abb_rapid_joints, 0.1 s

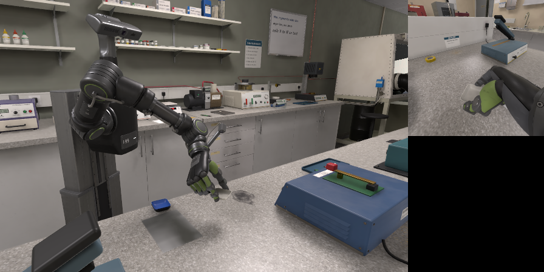R joints 137 27 30 105 75 74 -1, 568 -216 87, 65 -5 -76, -11 -99 -3, 32, tips 18 14 114, 17 77 113, 6 50 66, -12 47 59, -26 45 54. Torso joints 770. Camera 736 -793 406, -33 91 -26, 94 35 0
MoveAbsJ [136.6,26.9,30.4,105.0,75.2,73.8,-1.0], vmax, fine, tool0;
g_MoveTo 32.4;
Set_thumb [17.7,14.5,113.5];
Set_index [17.3,76.6,113.3];
Set_middle [6.5,49.5,65.6];
Set_ring [-11.9,47.1,58.7];
Set_little [-25.9,44.8,53.7];
Set_torso [770.3];

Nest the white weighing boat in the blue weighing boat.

MoveAbsJ [138.9,25.7,32.2,111.7,82.8,83.9,9.5], vmax, fine, tool0;
g_MoveTo 18.0;
Set_thumb [18.4,21.3,113.1];
Set_index [17.3,72.9,113.2];
Set_middle [6.4,49.4,65.5];
Set_ring [-11.9,47.1,58.6];
Set_little [-25.9,44.9,53.8];
